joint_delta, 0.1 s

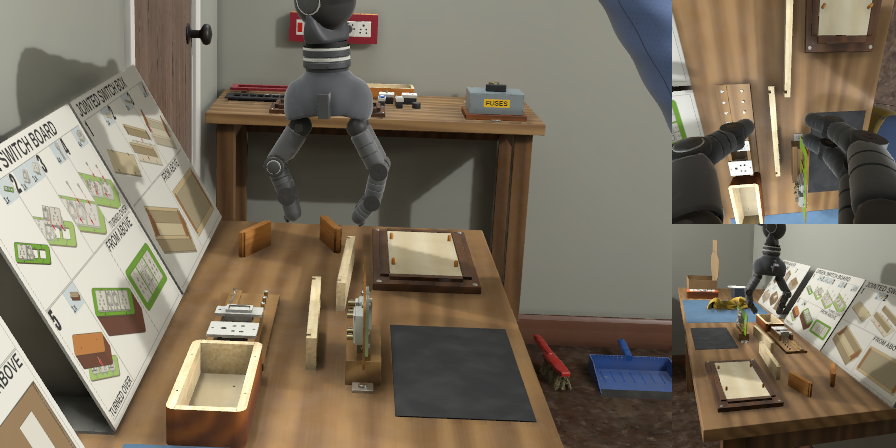R joints -27 147 49 112 -75 48 -27, 632 -231 152, -6 -1 -100, -100 -3 6, 66, tips 0 -51 177, 15 37 178, -15 37 178. Torso joints 323. Base. Camera 429 1156 503, 14 -96 -26, -99 -15 3

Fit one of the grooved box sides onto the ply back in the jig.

R437495556507493462469485t500512500i500495500m500495500 T499 B500500500
